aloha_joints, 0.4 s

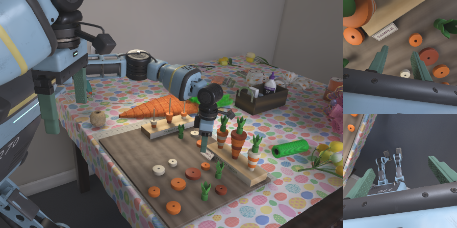R joints 158 43 -81 104 -51 115 -109, 378 -209 455, 0 0 -100, 0 -100 0, 110. L joints 120 33 -101 61 96 -81 26, 646 290 91, -1 0 -100, -4 -100 0, 47. Torso joints 376. Base. Camera 610 -663 704, -9 88 -46, 99 12 5
[2.089, 0.574, -1.756, 1.073, 1.672, -1.421, 0.445, 0.43, 2.764, 0.756, -1.421, 1.807, -0.883, 2.006, -1.894, 1.00, 0.376, 0.000, 0.000, 0.000]

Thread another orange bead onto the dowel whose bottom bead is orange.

[2.035, 0.462, -1.743, 0.975, 1.651, -1.386, 0.527, 0.43, 2.763, 0.757, -1.421, 1.808, -0.882, 2.006, -1.894, 1.00, 0.376, 0.000, 0.000, 0.000]
